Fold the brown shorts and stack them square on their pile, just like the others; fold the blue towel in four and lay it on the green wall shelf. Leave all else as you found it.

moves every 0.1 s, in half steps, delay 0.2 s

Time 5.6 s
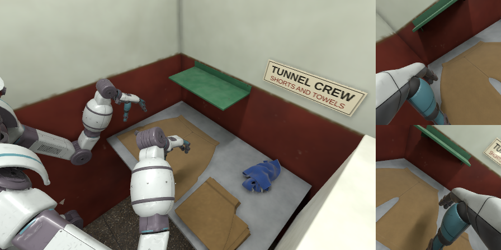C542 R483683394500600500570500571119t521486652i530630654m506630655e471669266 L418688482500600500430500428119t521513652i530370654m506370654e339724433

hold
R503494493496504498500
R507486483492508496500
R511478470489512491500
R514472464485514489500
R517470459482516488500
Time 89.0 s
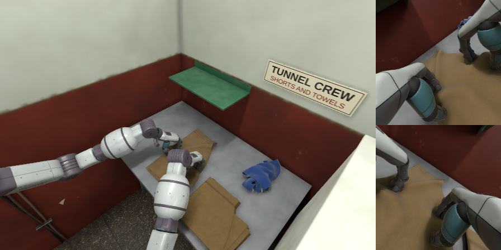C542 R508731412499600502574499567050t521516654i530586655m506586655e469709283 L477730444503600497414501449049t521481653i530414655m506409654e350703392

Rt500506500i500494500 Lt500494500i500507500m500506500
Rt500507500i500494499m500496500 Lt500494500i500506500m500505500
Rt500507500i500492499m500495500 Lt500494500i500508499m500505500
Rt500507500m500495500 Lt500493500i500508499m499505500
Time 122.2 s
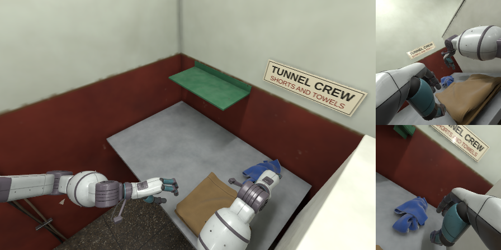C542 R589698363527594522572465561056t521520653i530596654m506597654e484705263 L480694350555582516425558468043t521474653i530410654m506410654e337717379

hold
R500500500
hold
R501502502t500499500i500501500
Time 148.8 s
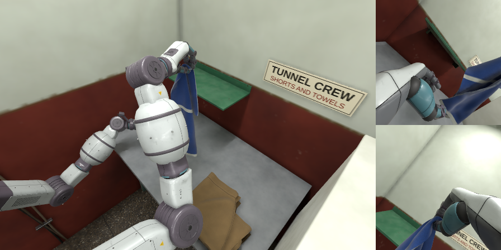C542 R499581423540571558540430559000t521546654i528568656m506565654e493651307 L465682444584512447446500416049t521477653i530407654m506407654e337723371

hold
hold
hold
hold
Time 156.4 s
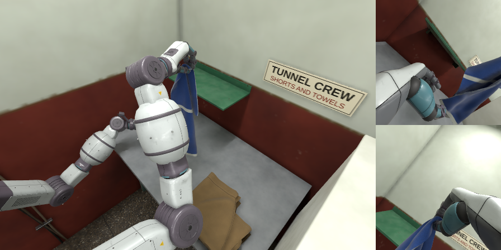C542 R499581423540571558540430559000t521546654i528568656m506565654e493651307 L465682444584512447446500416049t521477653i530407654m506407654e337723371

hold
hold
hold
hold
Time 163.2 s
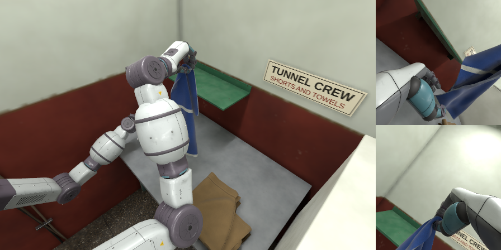C542 R499581423540571558540430559000t521546654i528568656m506565654e493651307 L478685438577512437436500423048t521476653i530408654m506407654e347720373

L510500490t500497500i500504500m500505500
L507502493t500497500i500504500m500505500e490496507
L505502497t500497500i500504500m500505500
Lt500497500i500504500m500505500
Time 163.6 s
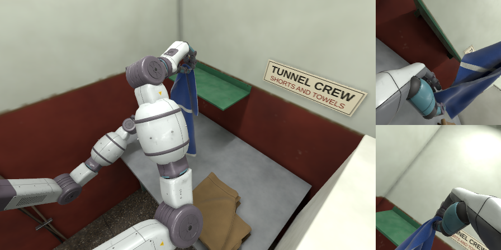C542 R499581423540571558540430559000t521546654i528568656m506565654e493651307 L481685436577512437436500423036t521471653i530414654m506415654e348720372

Lt500497500i500504500m500505500
Lt500496500i500504500m500505500
Lt500496500i500504500m500505500
Lt500496500i500504500m500505500
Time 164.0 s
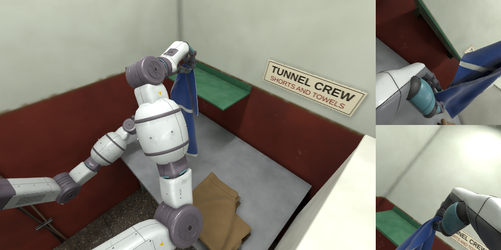C542 R499581423540571558540430559000t521546654i528568656m506565654e493651306 L481686436577512437436500423027t521467653i530419654m506421654e347719373

Lt500496500i500504500m500505500
Lt500496500i500504500m500505500
Lt500496500i500504500m500505500
Lt500496500i500504500m500505500
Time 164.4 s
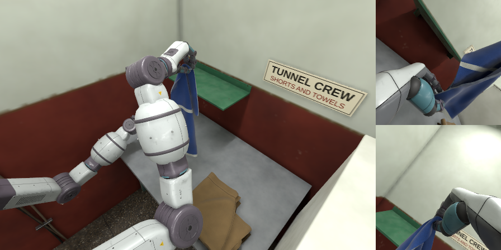C542 R499581423540571558540430559000t521546654i528568656m506565654e493651306 L481685436577512437436500423017t522463653i530423654m506427655e347719373

Lt500496500i500504500m500505500
Lt500496500i500504500m500505500
Lt500496500i500504500m500505500
Lt500496500i500505500m500505500
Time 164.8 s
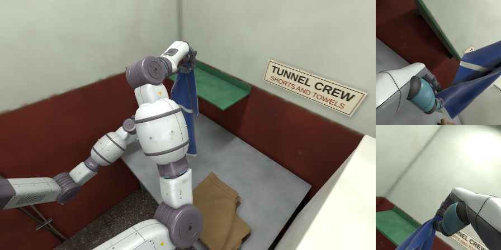C542 R499581423540571558540430559000t521546654i528568656m506565654e493651306 L481685436577512437436500423008t522458653i530428654m506432655e347719373

Lt500496500i500505500m500504500
Lt500495500i500505500
Lt500494500i500506500
Lt500498499i500507499
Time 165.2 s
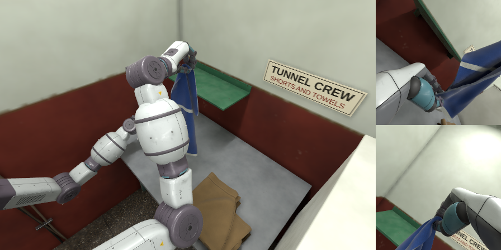C542 R499581423540571558540430559000t521546654i528568656m506565654e493651306 L481685436577512437436500423000t522456654i530432655m506437655e347719373

Lt501487496i499509497m500505497
Lt502477492i499515494m501508496
Lt503468488i499519491m501510494
Lm501510495
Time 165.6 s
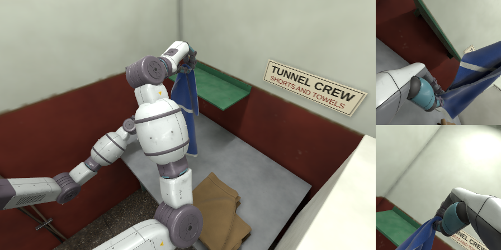C542 R499581423540571558540430559000t521546654i528568656m506565654e493651306 L481685436577512437436500423000t521457654i530435656m506438655e347719373

hold
Li493513494
Li492511495
hold
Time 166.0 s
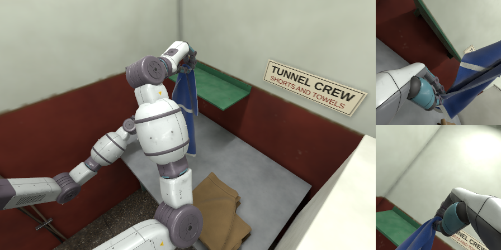C542 R499581423540571558540430559001t521546654i528568656m506565654e493651306 L481685436577512437436500423000t521453653i537441653m505438655e347719373

Li496515493
hold
Li499517492
hold
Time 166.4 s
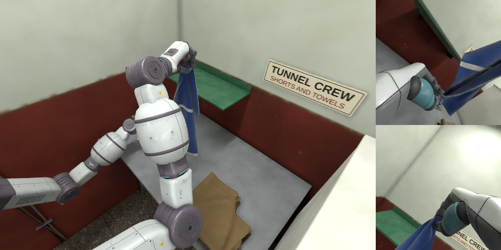C542 R499581423540571558540430559001t521546654i528568656m506565654e493651306 L481685436577512437436500423000t519452653i529437655m505438655e347719373

hold
hold
hold
hold
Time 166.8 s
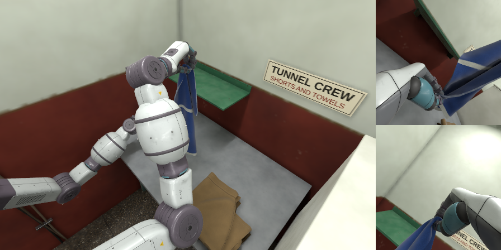C542 R499581423540571558540430559001t521546654i528568656m506565654e493651306 L481685436577512437436500423000t520453653i531437655m505438655e347719373

hold
hold
hold
hold
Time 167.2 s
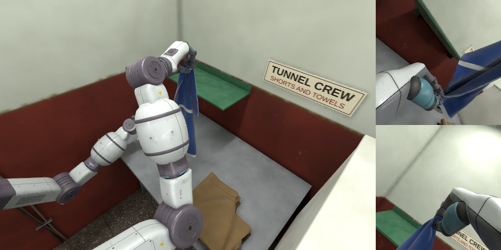C542 R499581423540571558540430559001t521546654i528568656m506565654e493651306 L481685436577512437436500423000t520453653i531437655m505438655e347719373

hold
hold
hold
hold
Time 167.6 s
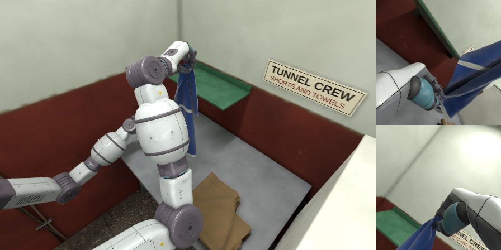C542 R499581423540571558540430559001t521546654i528568656m506565654e493651306 L481685436577512437436500423000t520453653i531437655m505438655e347719373

hold
hold
hold
hold
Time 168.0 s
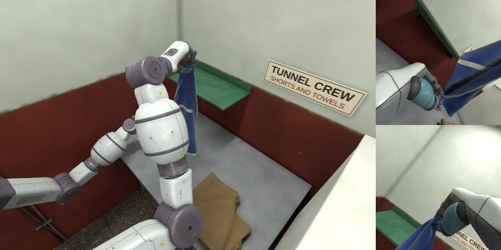C542 R499581423540571558540430559001t521546654i528568656m506565654e493651306 L481685436577512437436500423000t520453653i531437655m505438655e347719373

hold
hold
hold
hold
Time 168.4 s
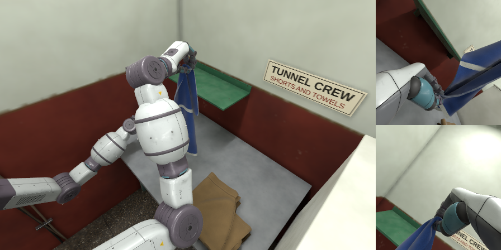C542 R499581423540571558540430559001t521546654i528568656m506565654e493651306 L481685436577512437436500423000t520453653i531437655m505438655e347719373

hold
hold
hold
hold
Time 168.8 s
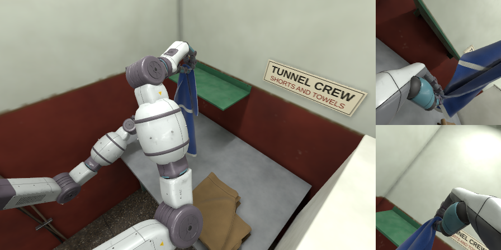C542 R499581423540571558540430559001t521546654i528568656m506565654e493651306 L481685436577512437436500423000t520453653i531437655m505438655e347719373

hold
hold
R502502496498502501500 L493498505503500505500
R505506494 L487496509507498507500
R507510493497502502500 L482492515511496509500
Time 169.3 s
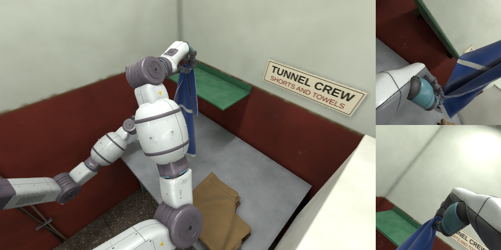C542 R499581423540571558540430559001t521546654i528568656m506565654e493651306 L481685436577512437436500423000t520453653i531437655m505438655e347719373

R508512490 L480492517513496508500
R509512489498502504500 L478488521514498510500
R511516488496502505500 L478492521515498511500
R512516486496502505500 L474488523516496513500
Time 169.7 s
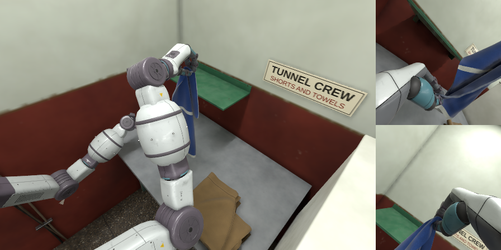C542 R501584421539573556542431559001t521546654i528568656m506565654e494651306 L478684439577522440438503422000t520452653i531437655m505438656e343718376

R512518486496502505500 L473486521516496513500
R513520484496502505500 L471482525516496513500
R513524484496502505500 L470482526518496515500
R515528482495502506500 L469482529518496515500
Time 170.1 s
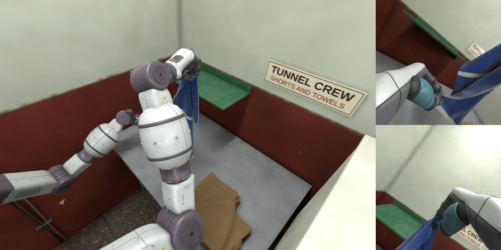C542 R503587418538575554545434560001t521546654i528568656m506565654e495653304 L473683443576534445440506420000t520452653i531437655m505438656e338715382

R516530481495502506500 L467480530520496515500
R518530480493502505500 L467474530520496515500
R516532481495502503500 L468474527519496516500
R511520488498502504500m500491496 L480484517511498509500
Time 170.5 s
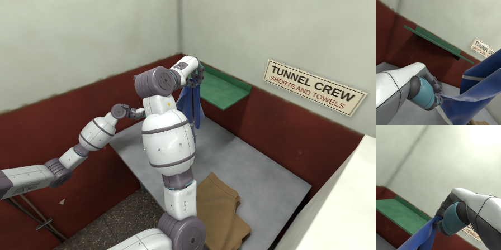C542 R506594414535579551549438562000t521545654i528568656m506565654e496656301 L466679450573550454442511420000t520452653i531437655m505438656e333710388

L492494506505500504500
hold
Rt503529489
hold
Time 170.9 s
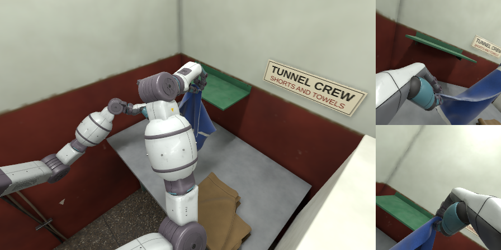C542 R508597412534580549551440562000t521545654i528568656m505565655e496659298 L462677453570558459442513420000t520452653i531437655m505438656e329706392

hold
hold
hold
hold
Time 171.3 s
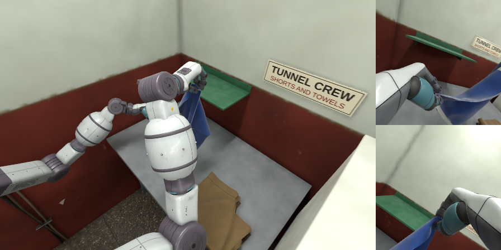C542 R508597412534580549551440562000t521545654i528568656m505565655e496659298 L462677454570558459442513420000t520452653i531437655m505438656e329706393

hold
hold
hold
hold
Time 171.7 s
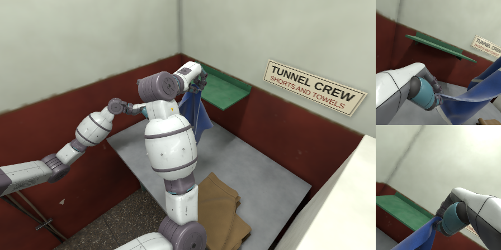C542 R508597412534580549551440562000t521545654i528568656m505565655e496659298 L462677454570558459442513420000t520452653i531437655m505438656e329706393

hold
hold
hold
hold
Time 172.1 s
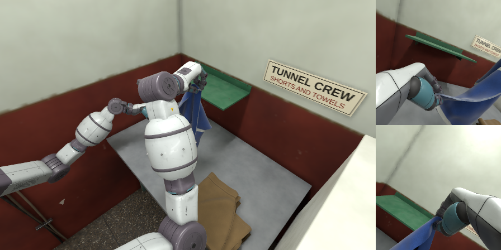C542 R508597412534580549551440562000t521545654i528568656m505565655e496659298 L462677454570558459442513420000t520452653i531437655m505438656e329706393

hold
hold
hold
hold
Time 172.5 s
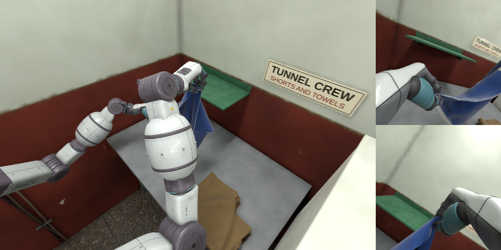C542 R508597412534580549551440562000t521545654i528568656m505565655e496659298 L462677454570558459442513420000t520452653i531437655m505438656e329706393

hold
hold
hold
hold
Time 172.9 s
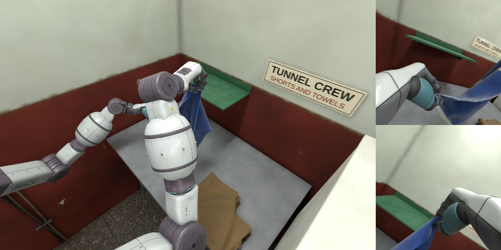C542 R508597412534580549551440562000t521545654i528568656m505565655e496659298 L462677454570558459442513420000t520452653i531437655m505438656e329706393

hold
hold
hold
hold
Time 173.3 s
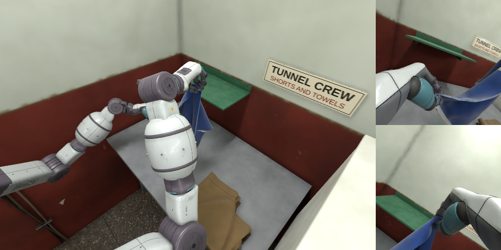C542 R508597412534580549551440562000t521545654i528568656m505565655e496659298 L462677454570558459442513420000t520452653i531437655m505438656e329706393

hold
hold
hold
hold
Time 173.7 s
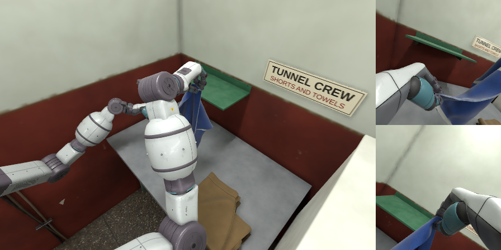C542 R508597412534580549551440562000t521545654i528568656m505565655e496659298 L462677454570558459442513420000t520452653i531437655m505438656e329706393

hold
Le518510490
Le539520475
L503500498e554526465
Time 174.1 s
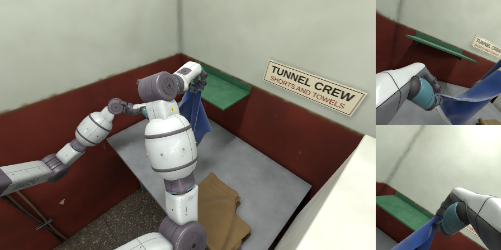C542 R508597412534580549551440562000t521545654i528568656m505565655e496659298 L462677454570558459442513420000t520452653i531437655m505438656e329706393

Le558524464
L502500499e560520463
Le561516465
Le561512465
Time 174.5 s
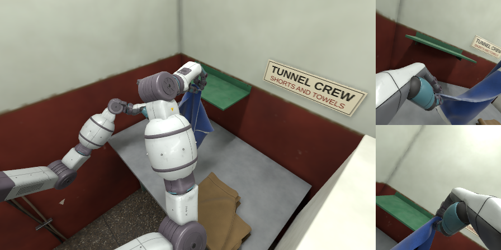C542 R508597412534580549551440562000t521545654i528568656m505565655e496659298 L462677453571557458442513420000t520452653i531437655m505438656e339711386

Le561512465
R500500500 Le548506474
hold
hold
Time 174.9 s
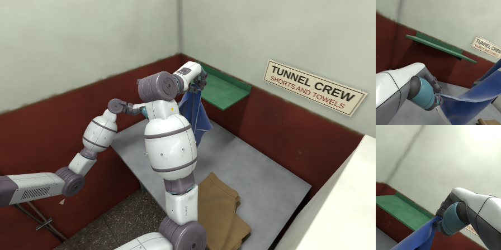C542 R508597412534580549551440562000t521545654i528568656m505565655e496659298 L462677454571557458442513420000t520452653i531437655m505438656e351714379

hold
L500500500
hold
hold
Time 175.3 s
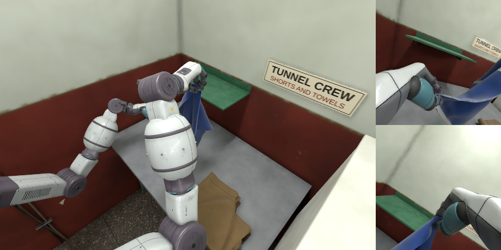C542 R508597412534580549551440562000t521545654i528568656m505565655e496659298 L462677454571557459442513420000t520452653i531437655m505438656e354714377

hold
R506516491498500501500 L485486513509498506500e476490524
R513534484496500505500 L471474525516496513500e463480541
R516544481495502506500 L464464532521496517500
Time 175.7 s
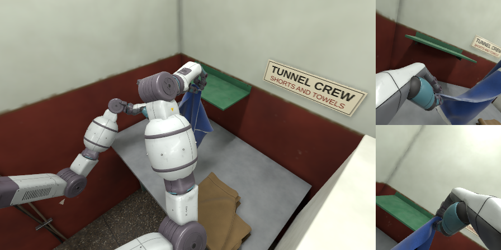C542 R508597412534580549551440562000t521545654i528568656m505565655e496659298 L462677454570558459442513420000t520452653i531437655m505438656e354714377

R516546481495502506500e506520474 L467464530521496517500
R516548481495504506500 L471460528521494517500
R515550482495502506500 L471460525521494517500
R511550485495502506500 L471462525521496517500
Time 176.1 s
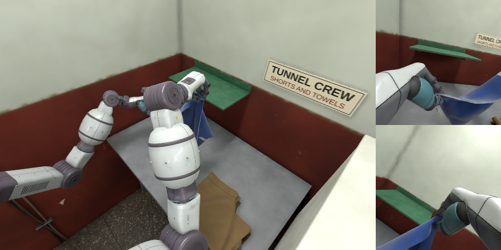C542 R512606408531583546554445564000t521545654i528568656m505565655e497664294 L455670461564571471443519420000t520452653i531437655m505438656e348709386

R510548486495502506500 L473460524521496517500
R506548488495502506500 L474460523521496517500
R506550491495502506500 L479460519520496515500
R505548494495504506500 L481462518520494515500
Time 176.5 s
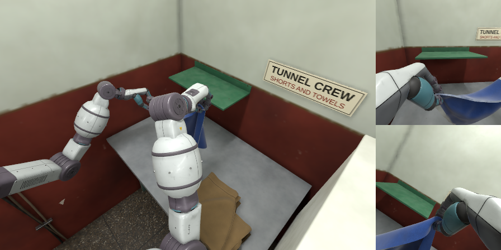C542 R514617404528586543557449565000t521545654i528568656m505564655e497669289 L449662466556582485443524421000t520452653i531437655m505438656e344703393

R504546495493504505500 L483464514520494515500
R501544494493502505500 L483466514520496515500
R499542496495502506500 L486468512518496515500
R499540498496502505500e498516487 L488470511516496513500
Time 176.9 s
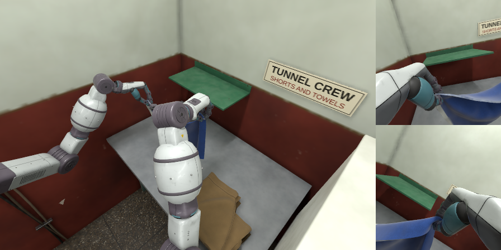C542 R515627403526589538560454565000t521545654i528568656m505564655e496675286 L444655470547588500443530423000t520452653i531437655m505437656e341697399

R499538498496502505500 L489472508516496513500
R499534498496502505500 L490474507516496513500
R497530500496502505500 L492474506515496511500
R496528501 L492482506514498510500
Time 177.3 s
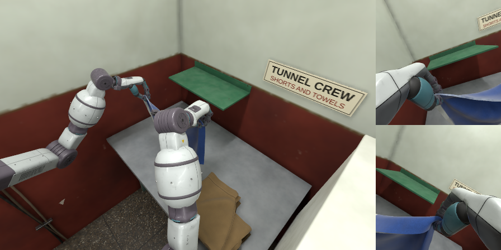C542 R514636402523591536563458566000t521545654i528567655m505564655e495678284 L441649473538592512442534425000t520452653i531437655m505437656e339692404

R497526502497500502500 L493482505512498511500
R497522502497500502500 L495484503511498509500
R498518501498502504500 L495484503510498508500
R497512500 L497494502506498505500
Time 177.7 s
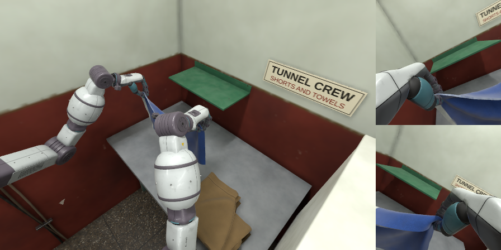C542 R513641402521592533564461566000t521545654i528567655m505564655e494681283 L440645475531593522441536428000t520452653i531437655m505437656e338688407

R498504501498500501500
hold
R500500500
hold
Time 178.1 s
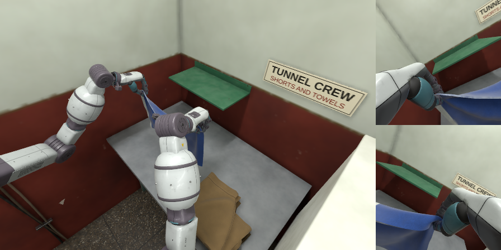C542 R513643402520593532565463566000t521545654i528567655m505564655e493682283 L439644475527593526441537428000t520452653i531437655m505437656e338686408

hold
hold
hold
hold
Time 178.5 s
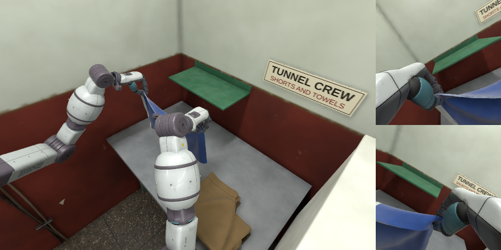C542 R513644402520593532565463566000t521545654i528567655m505564655e493682283 L439644475528593526441537428000t520452653i531437655m505437656e338686408

hold
hold
hold
hold
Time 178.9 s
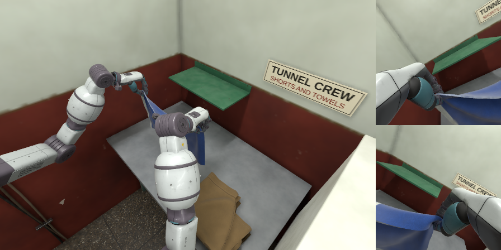C542 R513644402520593532565463566000t521545654i528567655m505564655e493682283 L439644475528593526441537428000t520452653i531437655m505437656e338686408

hold
hold
hold
hold
